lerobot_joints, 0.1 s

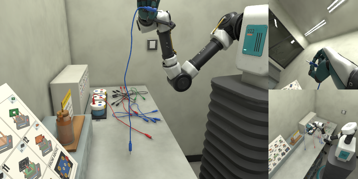R joints 37 9 126 84 -60 -28, 475 -18 550, 42 86 -28, -4 33 94, 1, tips 19 33 107, 19 53 108, 7 46 62, -10 44 55, -22 42 50. Torso joints 452. Base. Camera 715 561 512, -29 -90 -33, -95 31 0
{"j1.pos": 36.8, "j2.pos": 9.0, "j3.pos": 125.6, "j4.pos": 84.4, "j5.pos": -60.2, "j6.pos": -28.4, "grip.pos": 1, "thumb_x.pos": 18.8, "thumb_y.pos": 33.4, "thumb_z.pos": 107.1, "index_x.pos": 19.0, "index_y.pos": 53.5, "index_z.pos": 108.1, "middle_x.pos": 6.7, "middle_y.pos": 45.6, "middle_z.pos": 62.3, "ring_x.pos": -10.1, "ring_y.pos": 43.6, "ring_z.pos": 55.4, "little_x.pos": -22.3, "little_y.pos": 41.6, "little_z.pos": 50.4, "t1.pos": 452.1, "forward.pos": 0.0, "left.pos": 0.0, "turn_left.pos": 0.0}

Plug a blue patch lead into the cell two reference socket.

{"j1.pos": 36.8, "j2.pos": 9.0, "j3.pos": 125.6, "j4.pos": 84.4, "j5.pos": -60.2, "j6.pos": -28.4, "grip.pos": 0, "thumb_x.pos": 19.0, "thumb_y.pos": 43.9, "thumb_z.pos": 102.0, "index_x.pos": 21.8, "index_y.pos": 40.4, "index_z.pos": 98.0, "middle_x.pos": 6.6, "middle_y.pos": 44.8, "middle_z.pos": 61.7, "ring_x.pos": -10.3, "ring_y.pos": 43.7, "ring_z.pos": 55.4, "little_x.pos": -21.9, "little_y.pos": 41.5, "little_z.pos": 50.5, "t1.pos": 452.1, "forward.pos": 0.0, "left.pos": 0.0, "turn_left.pos": 0.0}
